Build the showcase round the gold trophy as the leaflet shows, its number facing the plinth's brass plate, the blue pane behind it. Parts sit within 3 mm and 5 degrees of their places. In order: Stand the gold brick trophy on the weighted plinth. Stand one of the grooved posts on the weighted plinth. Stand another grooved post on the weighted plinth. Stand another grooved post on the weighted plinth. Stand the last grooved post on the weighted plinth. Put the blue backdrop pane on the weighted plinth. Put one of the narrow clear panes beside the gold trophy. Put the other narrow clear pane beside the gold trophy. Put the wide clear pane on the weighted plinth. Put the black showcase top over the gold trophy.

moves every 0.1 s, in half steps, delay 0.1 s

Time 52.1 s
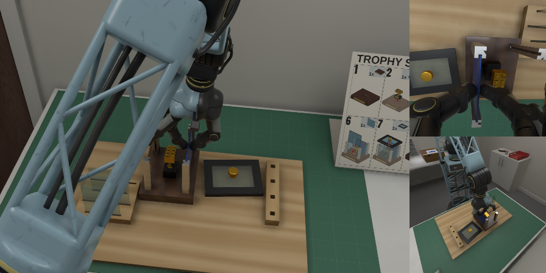C544 R497705455489599500401489508002t500487675i530608670m500512678r470595676e499557370

R463448488500534500500t500496501i500513490m500504501r500520488
R438468483500556500500i500509492m500501501r500513491
R420486474500576500500i500509492r500509494
R410496472500584500500i500506495r500507495
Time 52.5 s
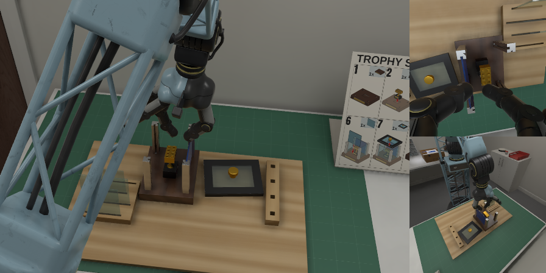C544 R490695452489599503406489531013t500481676i530618663m500517678r470615664e490548365

R410498472500582500500
R417502473500578500500i500502498r500505496
R425508477501570502500
R430512479501566502500
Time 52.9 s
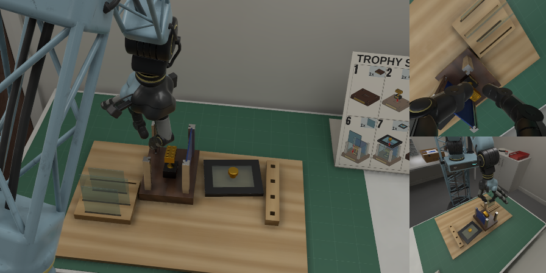C544 R472695446493599509439489578013t500481676i530624657m500517678r470623659e472540363

R435520480498562501500
R437528481498558501500
R441534484500554500500
R448534485500548500500
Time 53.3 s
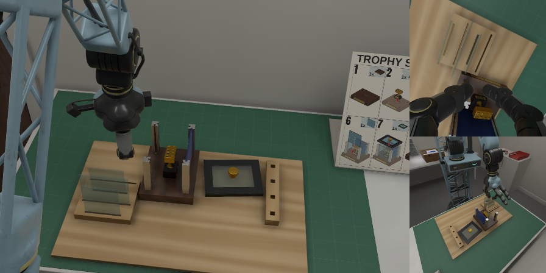C544 R459699442497599511480489597013t500481676i530625657m500517678r470624657e458538364

R456536486500540500500
R471530492500528500500
R487518494
hold
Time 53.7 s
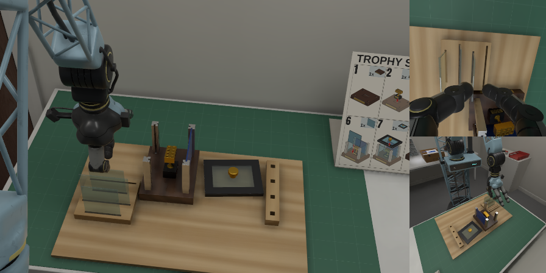C544 R450706439500599511509489599013t500481676i530625657m500517678r470624657e448540368

hold
hold
hold
R500508500
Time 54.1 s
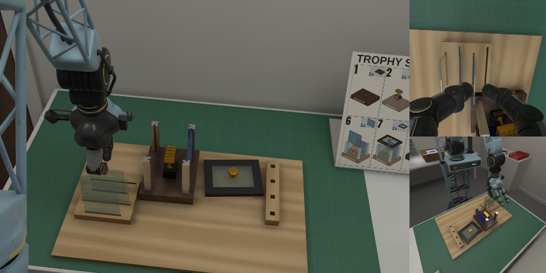C544 R449706439500599511510489599013t500481676i530625657m500517678r470624657e447540369

R502516499
R502528499
R502530499t500501500m500497500
R500522500t500505500m500494500
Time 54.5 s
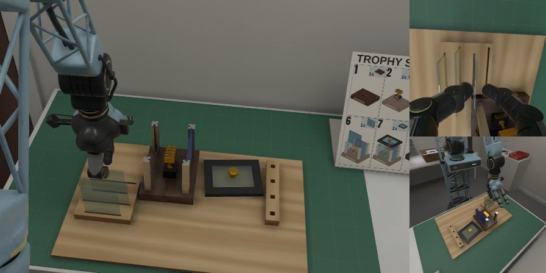C544 R450711439500599511510489599012t500481676i530625657m500517678r470624657e447542371

R500512500
Rt500505500m500494499
Rt500505500m500494499
Rt500505500
